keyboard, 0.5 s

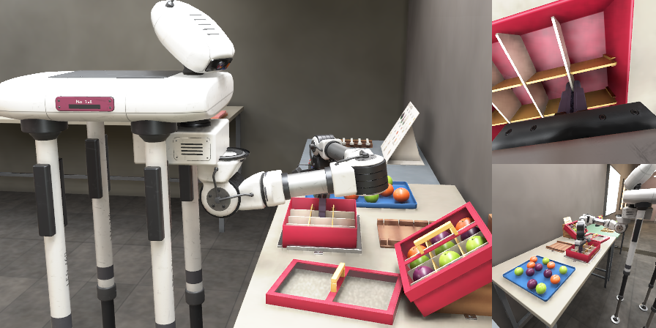R 232 597 1762, 0 100 1, 17 -1 99, 2. Base. Camera 1481, 0 24 97, 100 1 0

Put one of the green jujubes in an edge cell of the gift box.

> z28
